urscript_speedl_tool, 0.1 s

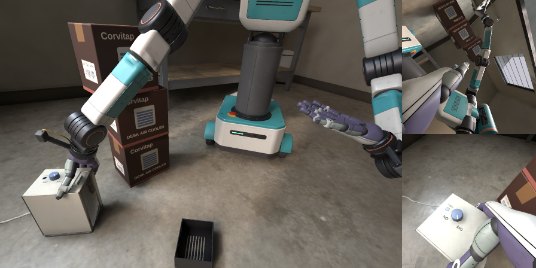R -365 432 418, -26 85 -47, -29 39 87, 93, tips 19 -19 117, 22 111 114, 4 114 116, -12 114 114, -28 105 96. L 346 118 428, -35 -94 4, 78 -32 -54, 27, tips 56 -104 74, 27 -141 92, 5 -150 97, -17 -142 92, -40 -121 80. Camera 575, 3 49 87, 100 -5 0

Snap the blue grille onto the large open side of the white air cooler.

speedl(in_tool([0.000, -0.009, 0.007, 0.00, 0.00, 0.00]), a=5) # right
rq_move(0) # right
set_thumb([0.000, 0.000, 0.000]) # right
set_index([0.000, 0.000, 0.000]) # right
set_middle([0.000, 0.000, 0.000]) # right
set_ring([0.000, 0.000, 0.000]) # right
set_little([0.000, 0.000, 0.000]) # right
speedl(in_tool([0.000, 0.000, 0.000, 0.00, 0.00, 0.00]), a=5) # left
rq_move(182) # left
set_thumb([0.000, 0.000, 0.000]) # left
set_index([0.000, 0.000, 0.000]) # left
set_middle([0.000, 0.000, 0.000]) # left
set_ring([0.000, 0.000, 0.000]) # left
set_little([0.000, 0.000, 0.000]) # left
